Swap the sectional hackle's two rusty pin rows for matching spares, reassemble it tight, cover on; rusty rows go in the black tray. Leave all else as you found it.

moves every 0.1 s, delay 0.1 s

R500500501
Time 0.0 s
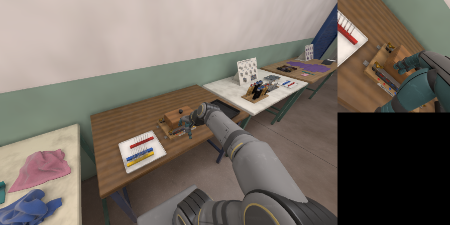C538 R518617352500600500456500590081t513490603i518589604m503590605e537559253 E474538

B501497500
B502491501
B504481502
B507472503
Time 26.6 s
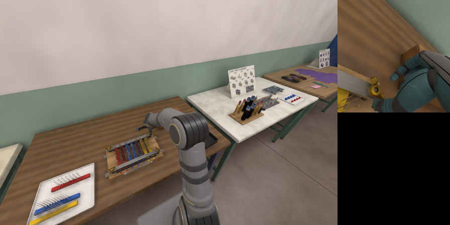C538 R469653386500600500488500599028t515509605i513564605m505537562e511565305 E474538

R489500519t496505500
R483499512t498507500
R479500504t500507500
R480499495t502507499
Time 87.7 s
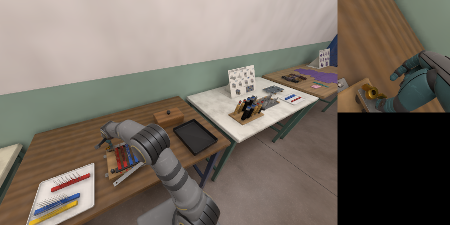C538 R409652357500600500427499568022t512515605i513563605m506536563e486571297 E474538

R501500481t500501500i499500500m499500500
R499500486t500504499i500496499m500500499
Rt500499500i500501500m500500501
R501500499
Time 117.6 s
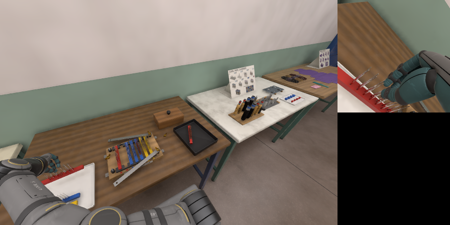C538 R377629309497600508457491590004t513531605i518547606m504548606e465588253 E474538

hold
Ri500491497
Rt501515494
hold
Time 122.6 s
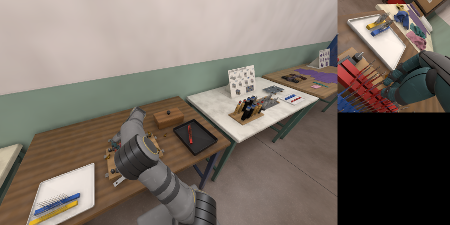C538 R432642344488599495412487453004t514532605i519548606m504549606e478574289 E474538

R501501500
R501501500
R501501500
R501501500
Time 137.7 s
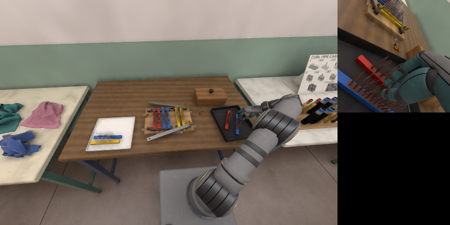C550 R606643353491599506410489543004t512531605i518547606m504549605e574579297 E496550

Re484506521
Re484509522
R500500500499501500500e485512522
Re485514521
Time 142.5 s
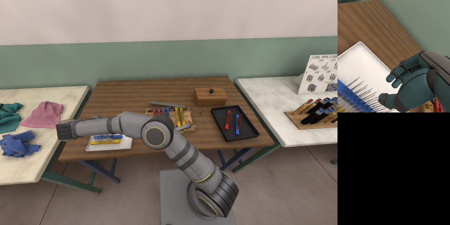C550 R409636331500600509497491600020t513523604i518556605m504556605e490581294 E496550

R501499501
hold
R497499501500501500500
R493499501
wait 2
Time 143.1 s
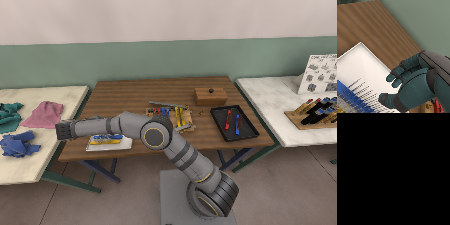C550 R407636331500600509498491600020t513523604i518556605m504556605e488583293 E496550

hold
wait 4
R502499500
hold
hold
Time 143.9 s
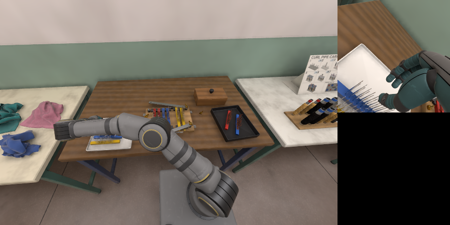C550 R407636331500600509498491600020t513523604i518556605m504556605e488583293 E496550

hold
R505509499
R508518498499500501500
R508524499
R506522500e502505507
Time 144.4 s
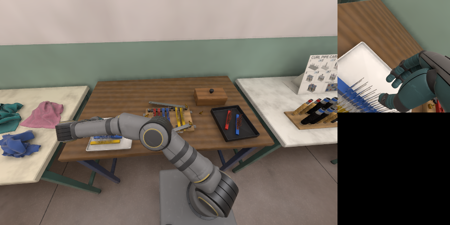C550 R408639330500600509498491600020t513523604i518556605m504556605e490582294 E496550

R502515500
hold
R501501500
hold
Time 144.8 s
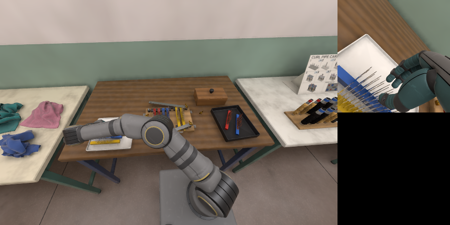C550 R409644330499600508498492600020t513523604i518556605m504556605e490584295 E496550

hold
Rt500502500i500497500m500497500
Rt500504500i500495500m500495500
Ri500495500
Rt500503500i500495500m500495500
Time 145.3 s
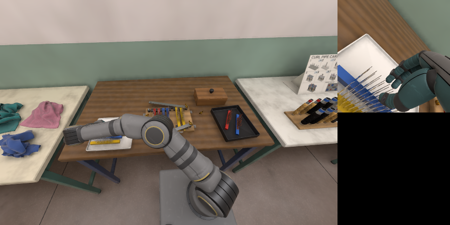C550 R409644330499600508498492600015t513525604i518553605m504552605e490584295 E496550

Rt500503500i500495500m500495500
Rt500503500i500495500m500495500
Rt500503501i500494500m500495500
Rt500499501i500494500m500499500
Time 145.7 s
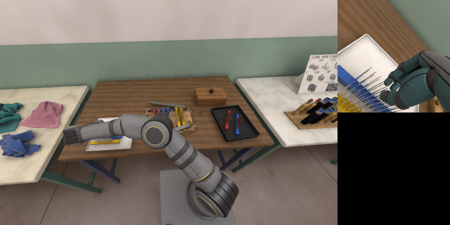C550 R409644330499600508498492600007t513528604i518547606m504547606e490584295 E496550

Rt500503499i500497499m500499499
Rt501510496i499495497m500498498
Rt501515495i499493496m500496498
Rt501514495
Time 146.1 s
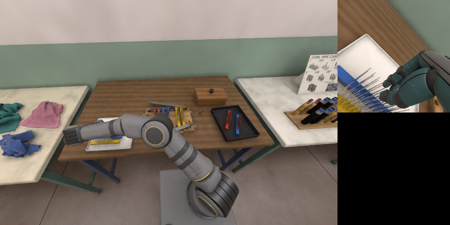C550 R409644330499600508498492600005t513528604i518545606m504546605e490584295 E496550

R501498501t501514495i499491496m500495498
R501490501i499490496
R501480501t501513496
R501466500
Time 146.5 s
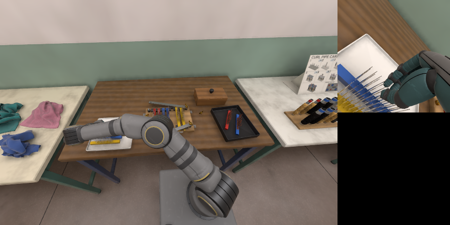C550 R409643330499600508498492600004t513529604i518546606m503546605e490583295 E496550

R501457500
R501454500501499500500
R501458500
R501472500
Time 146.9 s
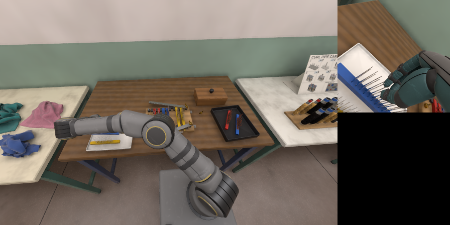C550 R409629330499600509497491600004t513529604i518546605m503546605e491579292 E496550

R501486500
hold
hold
hold
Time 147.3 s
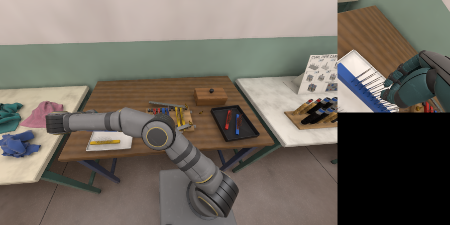C550 R409624330499600509497491600004t513529604i518546605m503546605e491578292 E496550

Ri499492497
hold
hold
hold
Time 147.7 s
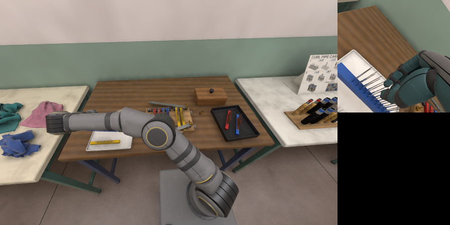C550 R409624330499600509497491600004t513529604i517546606m503546605e491578292 E496550

hold
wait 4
R516490506
R532481511e529477509
R546473516e543468509
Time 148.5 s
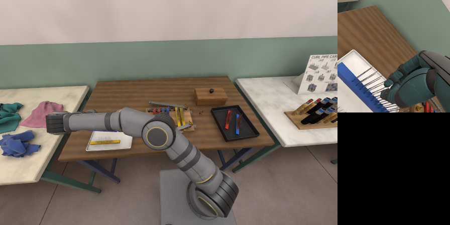C550 R411623331499600509497491600004t513529604i517546606m503546605e496575293 E496550

R550474517
R544479515499498499500
R538485513499496499500
R534492511499489499500
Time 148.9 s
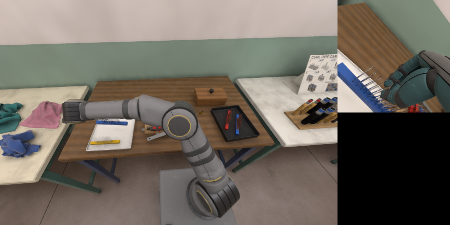C550 R427615336499600509496491600004t513529604i517546606m503546605e510565293 E496550

R533495511500483499500
R535498511500478499500
R537499512500476499500e544480482
R539500513500476499500e542483480
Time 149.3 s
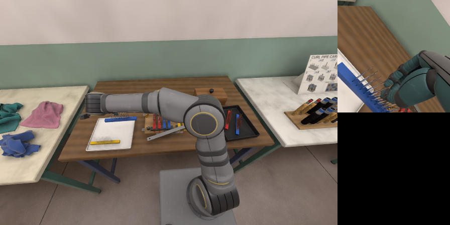C550 R438614340498600509476491597004t513529604i517546606m503546605e525557288 E496550

R540499514500476499500e540487481
R540500514500476499500e539493486
R540500514499476499500
R540500515499476500500
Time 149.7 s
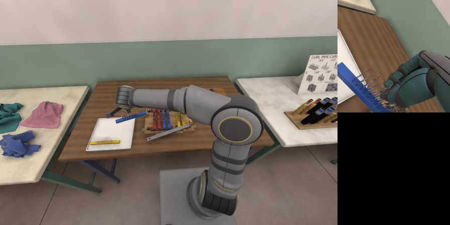C550 R451614344497600508449491585004t513529604i517546606m503546605e538554284 E496550

R540498515500476500500
R540498515500476500500
R540498514500476499500
R540499514500476499500
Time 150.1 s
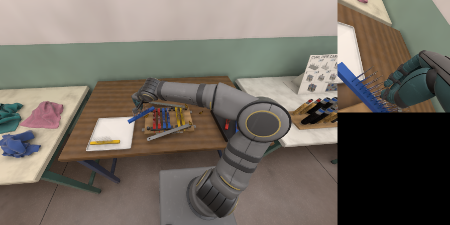C550 R464614349495600507427492567004t513529604i517546606m503546605e556562291 E496550

R540499514500476499500
R539500514500476499500
R539500514500476499500
R539500513500476499500e525542518
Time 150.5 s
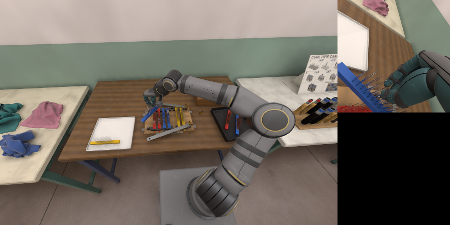C550 R477614353494600506410492544004t513529604i517546606m503546605e570576298 E496550

R539500513500476499500
R538500513500476499500
R537500513500476499500
R535500513500476499500
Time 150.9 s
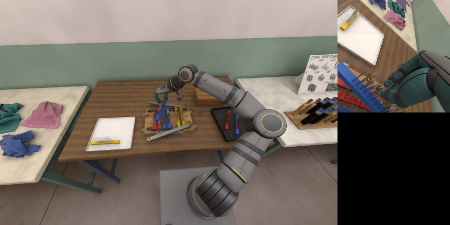C550 R490614358493600504402493517004t513529604i517546606m503546605e576588303 E496550

R533501511500477499500
R528506510500481499500
R523512507500485499500
R515525505
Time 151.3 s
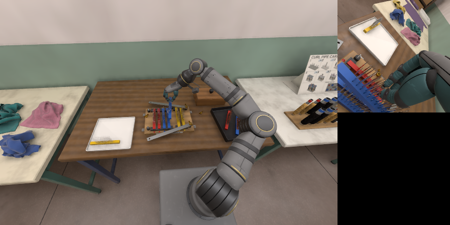C550 R501615361493600502401493491004t513529604i517546606m503546605e575594306 E496550

R508535503500496499500e507519501
R503539501e508520500
R501536500
R501530500
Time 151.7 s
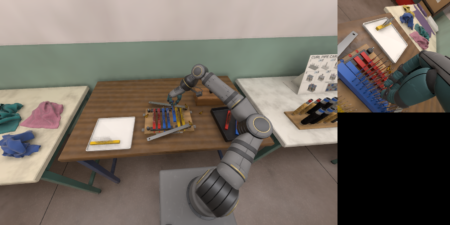C550 R504627362494600502401494486004t513529604i517546606m503546605e578600307 E496550

R501525500
R500516500
hold
hold
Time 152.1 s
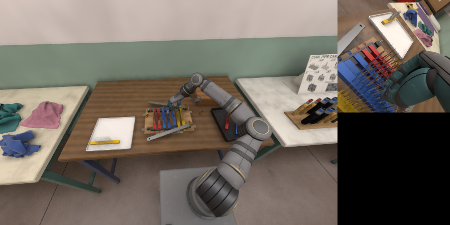C550 R504635362494600502401494486004t513529604i517546606m503546605e579603307 E496550

hold
R500501499502500500500
R499502498504500499500
R499503497
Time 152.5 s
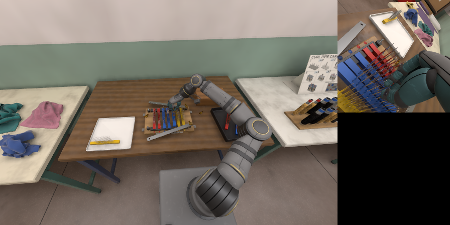C550 R504635362494600504401495486004t513529604i517546606m503546605e579603306 E496550

R500503498
R500503499501501500500
hold
R500501500
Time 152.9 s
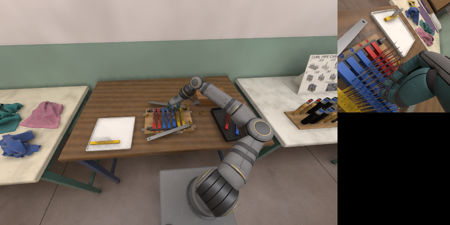C550 R504637362495600506401495486004t513529604i517546606m503546605e580603305 E496550

R500501500
R500501499
R500501499
R501502500499500500500
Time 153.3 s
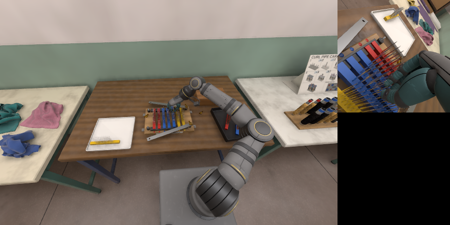C550 R504637362495600506401496486004t513529604i517546606m503546605e580603305 E496550

R501502501
R500503501498500500500
R500502501
R500502501
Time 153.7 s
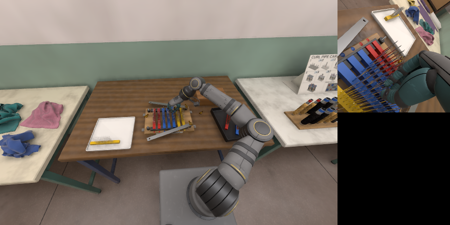C550 R504638362495600504401495487004t513529604i517546606m503546605e580603306 E496550

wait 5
R500500500
hold
hold
R499499500500499500500
R499498500500498499500
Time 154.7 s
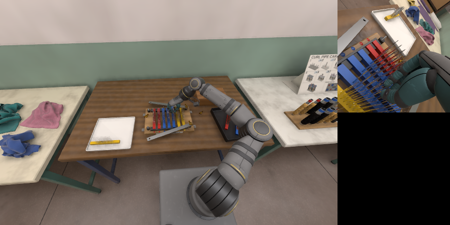C550 R504639362495600504401495486004t513529604i517546606m503546605e580603306 E496550

R499498500499498499500
R499498499
R500499498
R500499498499500500500
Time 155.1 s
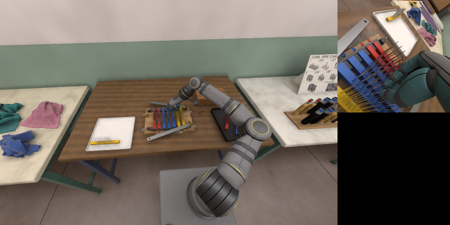C550 R504638362496600503401496485004t513529604i517546606m503546605e579603306 E496550

hold
R500500500498500500500
R500501501498500500500
R500501502498500500500
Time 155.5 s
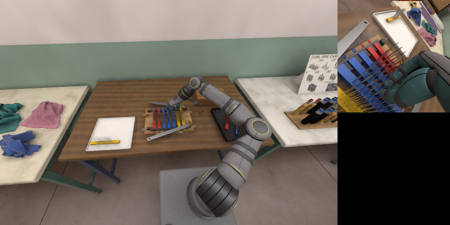C550 R504638361496600502401496485004t513529604i517546606m503546605e579603307 E496550

R500501502498500500500
R500501502497500500500
R500501502
R500501502498500500500
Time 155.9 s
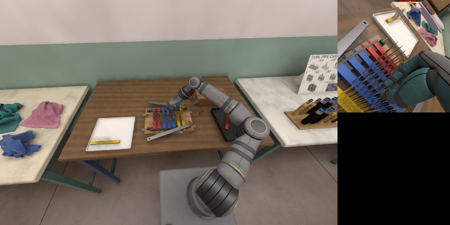C550 R504639362496600499401495485004t513529604i517546606m503546605e578604308 E496550

hold
hold
hold
Rt501510497i500493498m500496499
R501497500t500503499i500498499m500499499
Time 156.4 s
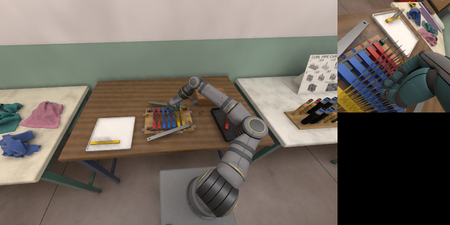C550 R504639362495600498401495485004t513529604i517546606m503546605e577604308 E496550

R501494500t500499500i500501500m500501500
R500489500t500499500i500501500
R500483500t500498500i500502500m500502500
R500478500t500498500i500502500m500503500
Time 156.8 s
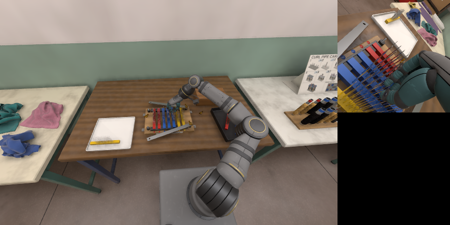C550 R504637362496600498401495485007t513527604i517548606m503547605e577602308 E496550

R500482500t500496500i500507500m500506500e497494501
Rt500498500i500505500e498500502
R500497500m500504500
hold
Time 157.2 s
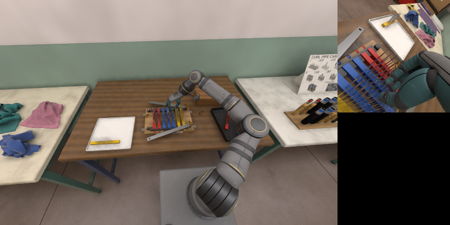C550 R503632362496600498401495485016t513525604i517553606m503552605e576601308 E496550

hold
Ri501500499
Ri501501500
Rt499495501i500507501m501496497
Rt499483502i498520502m501486485
Rt500472500i496529499m501484471
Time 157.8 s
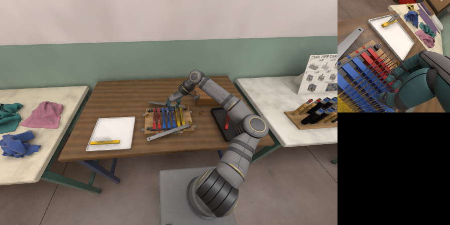C550 R504632362496600498401495485023t512519606i517561607m504548600e576601308 E496550

Rt501471498i496527497m502488464
Rt501479497m501497475
Ri498508498m501500487
Rm500500495
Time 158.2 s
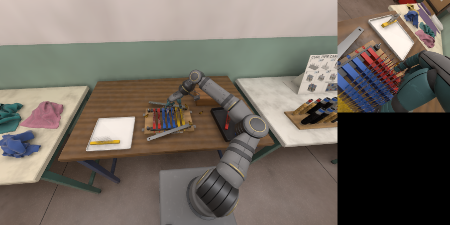C550 R504632362496600498401495485059t513491604i513588604m505537565e576601308 E496550

hold
R498500502500504500500t500503501i500492502
R490500509500517499500t500509501i500488502
R482499515499530499500t500511501i500489501
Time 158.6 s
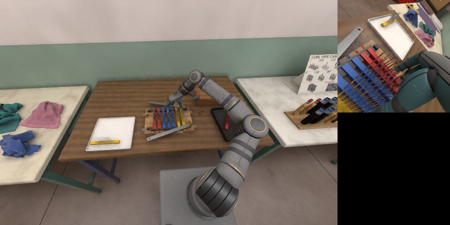C550 R503632363496600498401496490054t513493604i513582606m505536563e576601308 E496550

R476499519499539499500t500512500i500489500
R475499521500541499500t500511500i500490500
R474499522500542499500t500511500i500489500e487467495
R474499522500542500500t500513500i500489500
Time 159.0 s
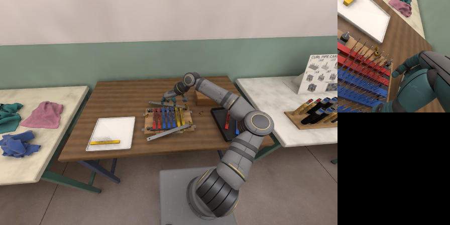C550 R494632370497600499407498536033t513507605i513569606m505536563e574591306 E496550

R474499521500542500500t500501500i500499500
R474499521500542499500t500505499i501495499m500500498
R474499521500542499500t499500500i500497500m500500499
R474498522501543499500t500503500
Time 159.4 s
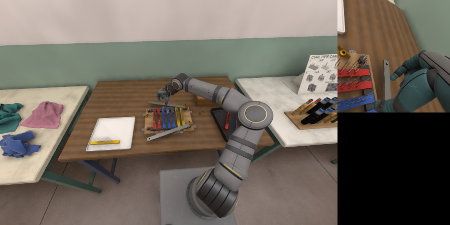C550 R486632377498600498436500576023t513513604i513562605m505536562e561577305 E496550

R474498522501543499500i499500500m500500501e442476502
R474497523501543499500t500506499i500494499m500501500
R475497522501542499500t500503500i500499500m500500501
R476498521501541499500t500503500i500496500m501500500
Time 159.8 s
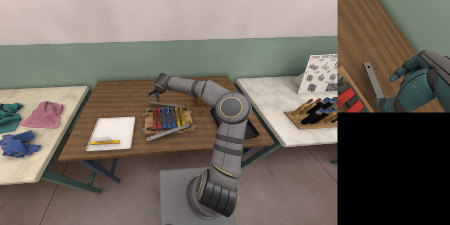C550 R477632385499600499480501598018t513517604i513559605m505537562e542571307 E496550

R479502519501537499500t500500501i500502500m500500501
R482510518501531499500
R486524519501520499500
R490536519
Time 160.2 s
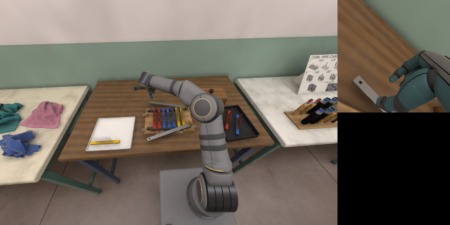C550 R470634392499600500518500598019t513517605i513560605m505537563e526577312 E496550

R495540514t500500499
R498535508e495519510
R500521502
hold
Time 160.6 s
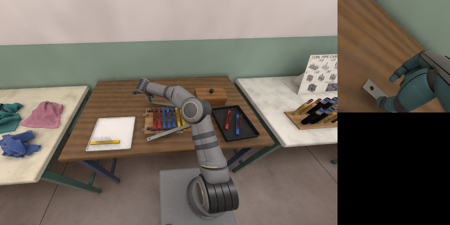C550 R469647395500600500521500598019t513517604i513561605m505537563e522585316 E496550

hold
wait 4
R502499500
hold
hold
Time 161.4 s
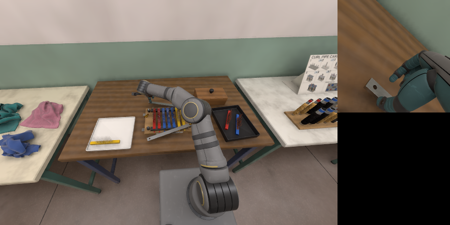C550 R469647395500600500521500598019t513517604i513561605m505537563e522585316 E496550

hold
R500506500500501500500
R500513500
R500517500
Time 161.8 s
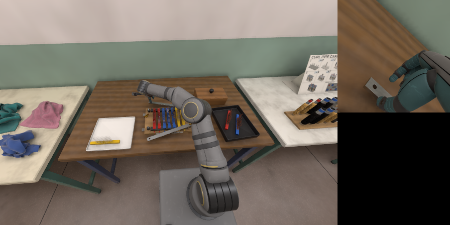C550 R469649395500600500521500598019t513517604i513561605m505537563e522585316 E496550

R501516500
R501510500
R501505500
hold
